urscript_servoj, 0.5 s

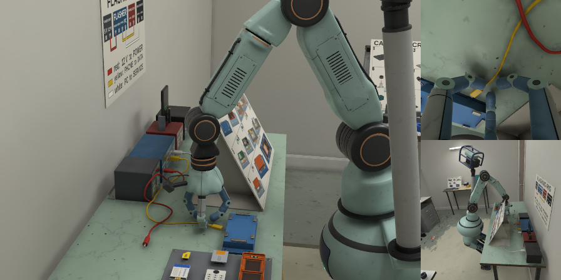R joints -15 13 125 -5 34 110, 334 100 807, -5 -1 -100, -2 -100 1, 21, tips 0 -18 132, 16 9 133, -16 9 133. Torso joints 161. Base. Camera 179 1260 1472, 12 -93 -36, -99 -14 2
servoj([-0.2693, 0.2282, 2.1796, -0.0794, 0.5989, 1.9197])
rq_move(218)
set_thumb([0.000, -0.018, 0.132])
set_index([0.016, 0.009, 0.133])
set_middle([-0.016, 0.009, 0.133])
set_torso([0.161])
set_base([0.000, 0.000, 0.0000])

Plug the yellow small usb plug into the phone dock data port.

servoj([-0.2685, 0.2492, 2.1916, -0.0832, 0.5629, 1.9230])
rq_move(221)
set_thumb([0.000, -0.016, 0.133])
set_index([0.015, 0.008, 0.132])
set_middle([-0.014, 0.008, 0.132])
